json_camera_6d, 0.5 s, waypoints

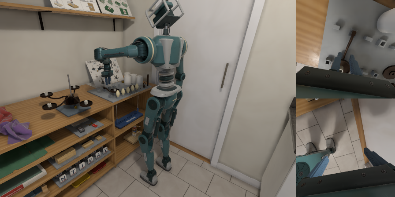R 268 238 1812, -5 91 41, 66 -28 69, 110. L -385 -146 1541, -4 91 40, 52 -33 79, 25. Base. Camera 1421, 5 -91 -41
{"right": {"position": [0.268, 0.238, 1.812], "rotation": [-0.746, -0.304, 0.592, 0.664, -0.278, 0.694], "gripper": 0.110}, "left": {"position": [-0.385, -0.146, 1.541], "rotation": [-0.853, -0.244, 0.462, 0.520, -0.325, 0.789], "gripper": 0.025}, "base": [0.000, 0.000, 0.000]}

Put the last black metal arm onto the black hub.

{"right": {"position": [0.269, 0.238, 1.812], "rotation": [-0.746, -0.304, 0.592, 0.664, -0.278, 0.694], "gripper": 0.110}, "left": {"position": [-0.380, -0.139, 1.550], "rotation": [-0.790, -0.280, 0.546, 0.612, -0.304, 0.730], "gripper": 0.025}, "base": [0.000, 0.000, 0.000]}
